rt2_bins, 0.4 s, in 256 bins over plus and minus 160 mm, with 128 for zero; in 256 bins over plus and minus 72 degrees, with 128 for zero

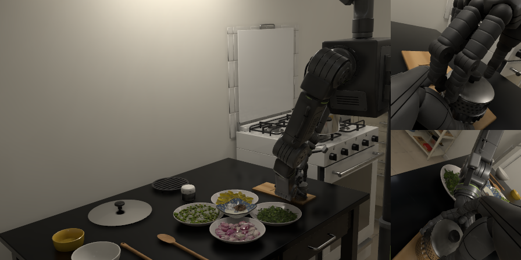R 340 -170 87, 1 1 -100, 0 100 1, 67, tips 13 0 105, 20 79 105, 5 79 106, -8 34 55, -18 33 50. L 343 -171 31, -33 -78 -54, -92 39 0, 49, tips 12 -7 105, 19 -67 105, 5 -68 105, -9 -36 47, -18 -35 42. Base. Camera -425 1407 728, 63 -74 -23, -77 -64 -4

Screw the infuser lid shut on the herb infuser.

0 127 127 126 128 128 210 41 128 128 128 128 128 128 128 128 128 128 128 128 128 128 128 128 128 128 128 128 128 148 128 128 128 128 128 128 128 128 128 128 128 128 128 128 128 128 128 128
